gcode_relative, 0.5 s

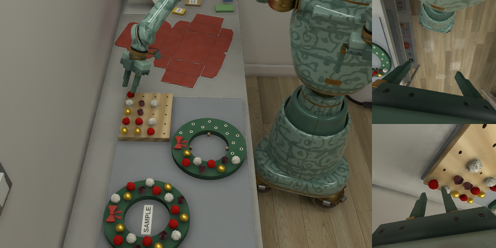R 374 -725 81, 38 -19 -90, 46 89 0, 37. L 348 28 311, 0 0 -100, 0 100 0, 110. Base. Camera 1393 -209 1105, -65 -19 -74, -28 96 0

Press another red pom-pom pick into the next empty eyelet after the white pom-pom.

T1 G91 G1 X0.5 Y1.0 Z-28.9
